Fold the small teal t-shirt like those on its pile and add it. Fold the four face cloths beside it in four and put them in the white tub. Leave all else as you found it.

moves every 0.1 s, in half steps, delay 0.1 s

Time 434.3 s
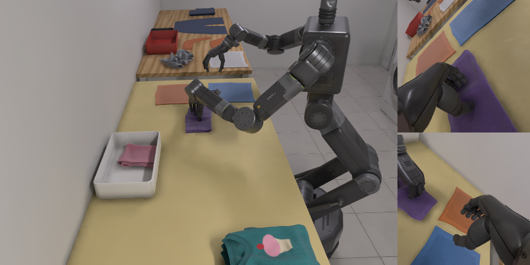C532 R513661659491600499401491495050t515514624i521580625m504579625r487580622l472582609e601644704 L495702608499600501497501400042t515484624i521427625m504427625r487428622l473424609e544664529

Lt500495500i500505500m500504500r500505500l500504500
Lt500494500i500505500m500504501r500505500l500504500
Lt500494500i500505500m500504501r500505500l500504500
Lt500494500i500505500m500504501r500506500l500505500
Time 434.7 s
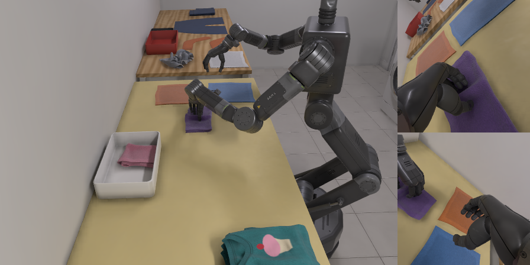C532 R513661659491600499401491495050t515514624i521580625m504579625r487580622l472582609e601644704 L494702608499600500497500400034t515481625i521431625m504432625r487434622l472429609e544664529

Lt500494500i500506500m500505500r500506500l500505500
Lt500493500i500506500m500505500r500506500l500506500
Lt500493500i500506500m500505500r500506500l500506500
L502508496t500492500i500506500m500505500r500506500l500506500
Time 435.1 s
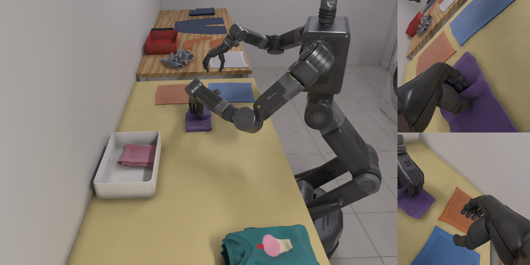C532 R513661659491600499401491495050t515514624i521580625m504579625r487580622l472582609e601644704 L494702608499600501497501400025t514477625i521437626m504437625r487441622l472436610e544664529

Lt501491499i500507499m500505500r500506500l500506500
Lt501496499i500508499m500505500r500506499l500506500
Li500508499m500506500r500506499l500506500
Li500502499m500506499r500506500l500506500
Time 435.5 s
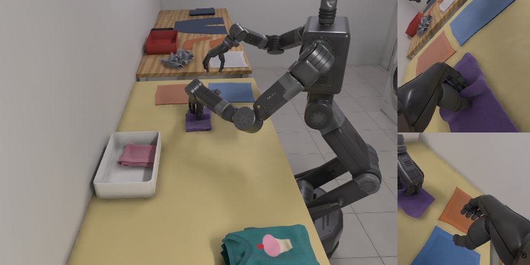C532 R513661659491600499401491495050t515514624i521580625m504579625r487580622l472582609e601644704 L494702608499600501497501400018t515475625i521441626m504441626r487448622l472443610e544664529

L503508495m500506499l501506500
Lm500506499l501505500
Lm500506500
Lm500506499
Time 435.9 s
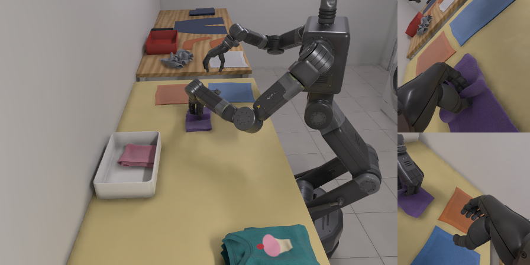C532 R513661659491600499401491495050t515514624i521580625m504579625r487580622l472582609e601644704 L495702608499600500497500400016t514475625i521442625m504445626r487452622l472449610e544664529

Lt501488498i499503499m500502498r500497500l500498499
L502510496t503473492i499510496m500506496r500498500
Lt505461485i499517493m501509495
Lt505461482i499518492m501511495
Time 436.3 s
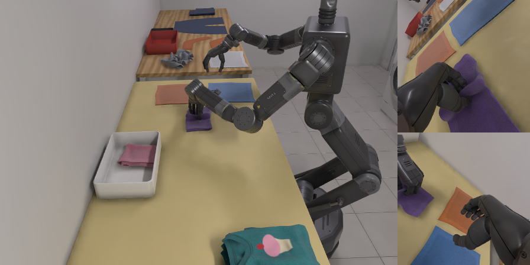C532 R513661659491600499401491495050t515514624i521580625m504579625r487580622l472582609e601644704 L494702608499600500497500400008t515469624i521445624m504447625r487451622l473449609e544664529

Ll500501500
Lt504464482i498518492m500513494r500502499
Lt504464483l500502500
L503508497t504463482i498519492r500503499
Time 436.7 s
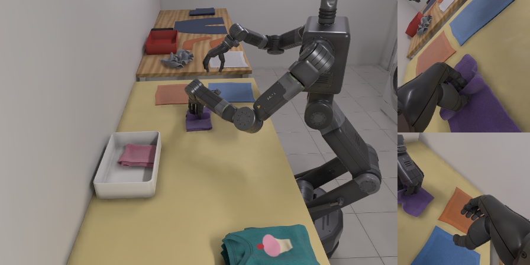C532 R513661659491600499401491495050t515514624i521580625m504579625r487580622l472582609e601644704 L494702608499600501497501400005t517467624i524446624m502447625r487451622l473449609e544664529

Lm503513495l500502500
L503508495t503461482
Li494518492m504513494
Lt504460481i495519492m504513494
Li495520491m504514494
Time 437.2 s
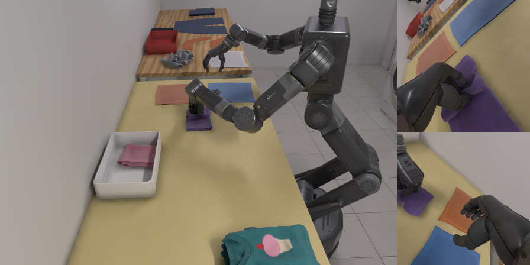C532 R513661659491600499401491495050t515514624i521580625m504579625r487580622l472582609e601644704 L495702608499600501497501400004t517467624i524447625m501449626r487453621l472451609e544664529

L502498499500500500500
L500492497499500498500t504459480i497521490m504514493
L502482496
L503464495i497522490
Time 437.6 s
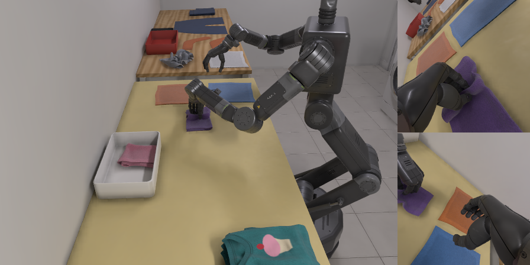C532 R513661659491600499401491495050t515514624i521580625m504579625r487580622l472582609e601644704 L495701608499600501497501400003t517467625i522447626m502449626r487453621l472451609e544664529

L503446495m503515493
L503436497497498500500
L502438499i497523489
L502450499t503459479
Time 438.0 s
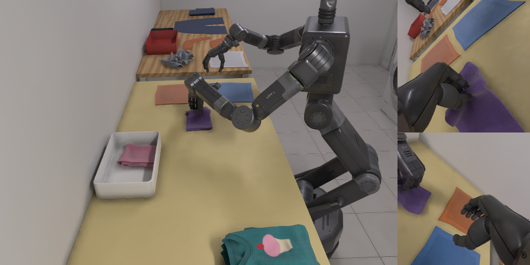C532 R513661659491600499401491495050t515514624i521580625m504579625r487580622l472582609e601644704 L495694607500600500497500400003t517466625i522447626m502450627r487453621l472451609e542662528

L502464499i497523489
L502482499
hold
hold
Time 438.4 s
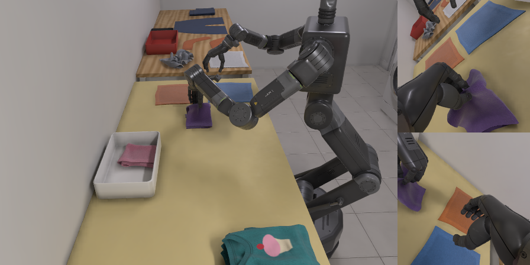C532 R513661659491600499401491495050t515514624i521580625m504579625r487580622l472582609e601644704 L495685607500600499498499400002t517466625i521447626m502450627r487453621l472451609e540659529

hold
L502472499502498499500
L500444497502496499500
L499418496501494502500
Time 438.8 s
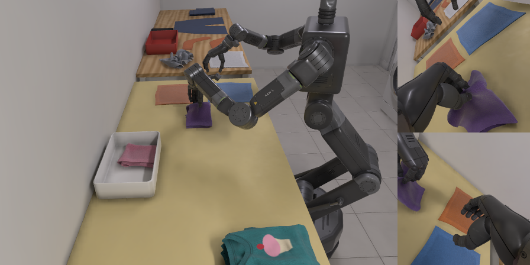C532 R513661659491600499401491495050t515514624i521580625m504579625r487580622l472582609e601644704 L495684607501600499498499400002t517466625i522447626m502450627r487453621l472451609e539659529

L498414494501492502500
L497420490501488502500
L495440485501482502500
L496458480501474504500
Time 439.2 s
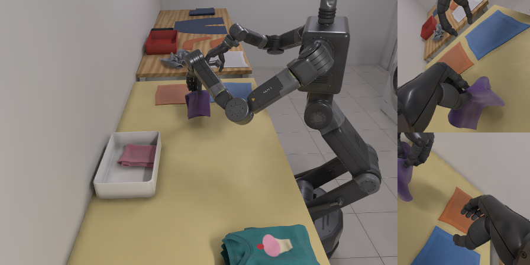C532 R513661659491600499401491495050t515514624i521580625m504579625r487580622l472582609e601644704 L494667606500600500505500400002t517466625i522447626m502450627r487453621l472451609e536654528

L495468475502470506500
L495476467504466507500
L492478460502466509500
L491480452502466509500
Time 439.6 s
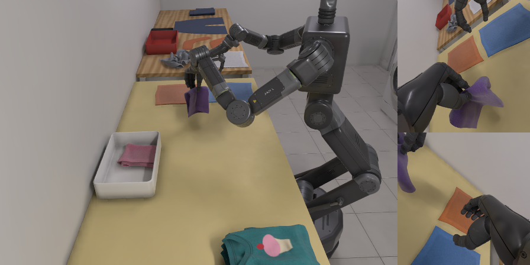C532 R513661659491600499401491495050t515514624i521580625m504579625r487580622l472582609e601644704 L493661602496600502523502403002t516466625i522447626m501450627r487453621l472451609e536654524

L491482450502466509500
L493486446502466509500
L490486443502464509500
L489490441502464509500
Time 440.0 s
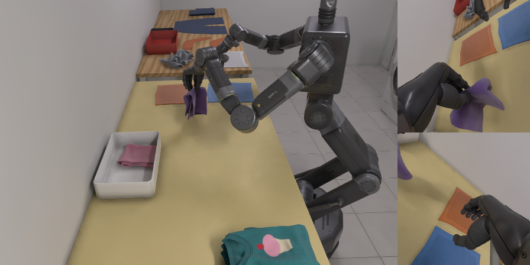C532 R513661659491600499401491495050t515514624i521580625m504579625r487580622l472582609e601644704 L490658592489599502545506411002t516466625i522448626m501449627r487453621l472451609e539655516

L489492441504466507500
L490494443504466507500
L492496444504466507500
L490498443505466509500
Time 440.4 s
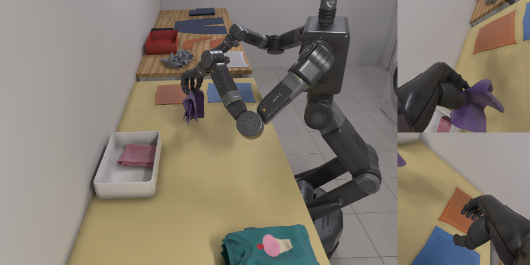C532 R513661658491600499401491495050t515514624i521580625m504579625r487580622l472582609e601644704 L488656579483599501567512427002t515465625i522448626m501449628r487453621l472451609e543657507

L490498443506466510500
L489498441508466512500
L489498441509468511500m504515491
L489500438509468511500
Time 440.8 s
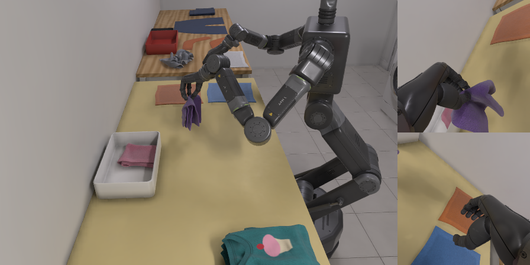C532 R513661658491600499401491495050t515514624i521580625m504579625r487580622l472582609e601644704 L485656567476597501581521445002t514465625i522448626m501449628r487453621l472451609e550659500

L489500438509468511500t506460480
L491500437509468511500e540518479
L489500435509468511500
L487500432508466512500
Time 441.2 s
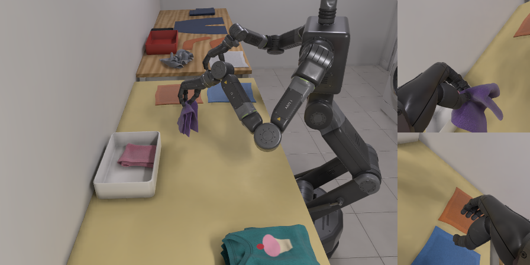C532 R513661658491600499401491495050t515514624i521580625m504579625r487580622l472582609e601644704 L482657554469595502589530466002t514465624i522448626m503447628r487453621l472451609e557662494

L487502432508466512500
L489502438509470511500
L490502445508474509500
L492502457505480506500r501501500
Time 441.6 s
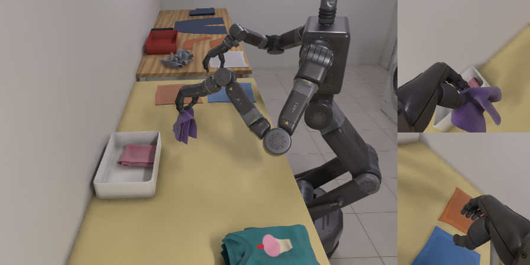C532 R513661658491600499401491495050t515514624i521580625m504579625r487580622l472582609e601644704 L479657543462593500592537486002t514464624i522448626m504446628r487452622l472451609e565665491

L494500468502484506500
L497500481
hold
hold
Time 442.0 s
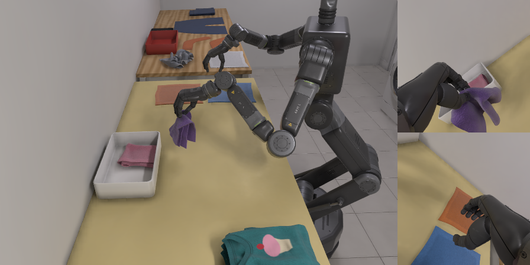C532 R513661658491600499401491495050t515514624i521580625m504579625r487580622l472582609e601644704 L478658535459591498591541497002t513464624i522448626m504446628r487452622l472451609e568666490

L501496502
hold
hold
hold
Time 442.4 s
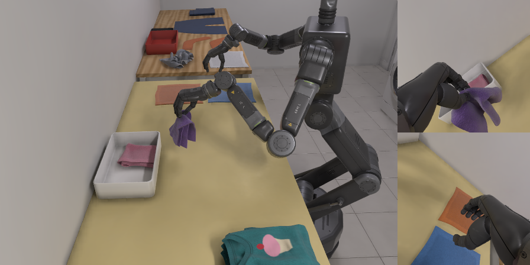C532 R513661658491600499401491495050t515514624i521580625m504579625r487580622l472582609e601644704 L478658535459591498591541497002t513464624i522448626m504446628r487452622l472451609e568666490

hold
hold
hold
hold
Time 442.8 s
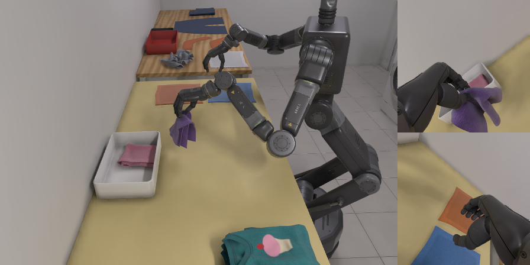C532 R513661658491600499401491495050t515514624i521580625m504579625r487580622l472582609e601644704 L478658535459591498591541497002t513464624i522448626m504446628r487452622l472451609e568666490

hold
hold
hold
hold
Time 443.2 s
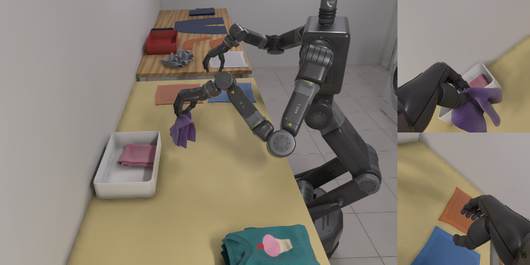C532 R513661658491600499401491495050t515514624i521580625m504579625r487580622l472582609e601644704 L478658535459591498591541497002t513464624i522448626m504446628r487452622l472451609e568666490

hold
L491500492502498499500
L479504484503496497500
L466508476503494497500
L461512473503492497500
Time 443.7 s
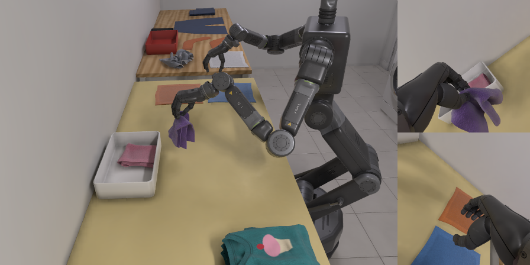C532 R513661658491600499401491495050t515514624i521580625m504579625r487580622l472582609e601644704 L475658533460592498592540499002t513464624i522448626m504446628r487452622l472451609e568666490

L456516477503492495500
L453518485503492495500
L451524492503496492500
L452528496501498489500
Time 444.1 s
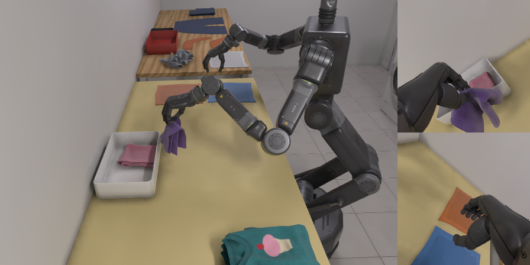C532 R513661658491600499401491495050t515514624i521580625m504579625r487580622l472582609e601644704 L466662529464593498593536505002t513464624i522448626m504446628r487452622l472451609e564665492

L451528498501500489500
L449528499499500490500
L449526499501498492500
L450524500500500494500
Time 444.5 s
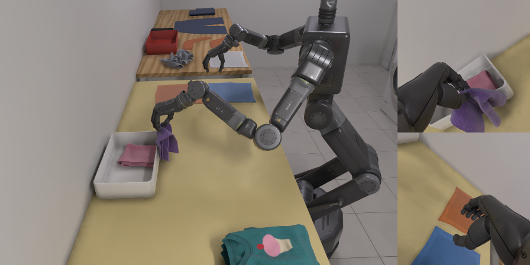C532 R513661658491600499401491495050t515514624i521580625m504579625r487580622l472582609e601644704 L455669528471596499596529505002t513465625i522448626m504446628r487452622l472451609e557663497

L449520499500500497500
L449518499500500497500
L452514499
L457512500500500497500
